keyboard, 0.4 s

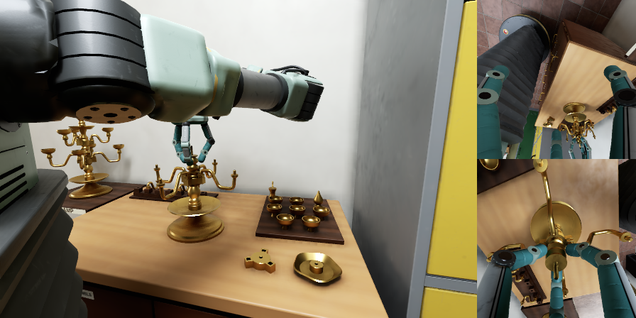R -125 102 586, 0 100 -1, -89 -1 -47, 32, tips 0 -24 146, 21 12 146, -20 12 146. L -577 46 440, 31 95 1, -52 15 84, 142, tips 0 82 147, 71 -41 147, -71 -41 147. Base. Camera 1198, 0 18 98, 100 2 0

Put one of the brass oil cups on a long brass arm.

R> r45 s1 z4 thumb 0 -1 1 middle -2 1 0
